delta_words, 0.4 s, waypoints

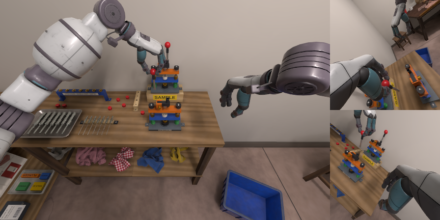R 248 373 372, 0 100 0, -17 0 98, 37, tips 21 30 153, 33 87 154, 9 87 155. L -55 324 561, 2 99 16, -98 5 -18, 18, tips 21 -38 153, 35 -76 155, 9 -77 154. Base. Head 0 46. Camera 619, 0 72 69, 100 0 0

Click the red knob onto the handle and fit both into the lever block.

R right 0 open 1t500500500i500500500m500500500 L right 60 up 28 near 75 tipaway 0 close 15t504466486i497516494m499517492 B500500500
